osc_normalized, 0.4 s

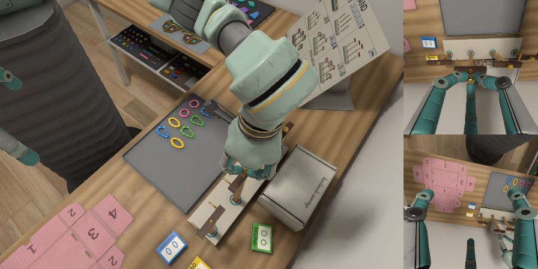R 452 23 436, 0 0 -100, 0 100 0, 142, tips 0 -82 147, 71 41 147, -71 41 147. L 615 346 252, 0 0 -100, -74 67 0, 12, tips 0 14 147, 12 -7 147, -12 -7 147. Base. Camera 742 191 690, -46 23 -86, 50 87 -3

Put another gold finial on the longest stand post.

[0.000, 0.000, 0.000, 0.000, 0.000, 0.000, -1.00, 0.000, 0.000, 0.000, 0.000, 0.000, 0.000, 0.000, 0.000, 0.000, 0.003, -0.001, -0.052, 0.000, 0.000, 0.000, 1.00, 0.000, 0.000, 0.000, 0.000, 0.000, 0.000, 0.000, 0.000, 0.000, 0.000, 0.000, 0.000]
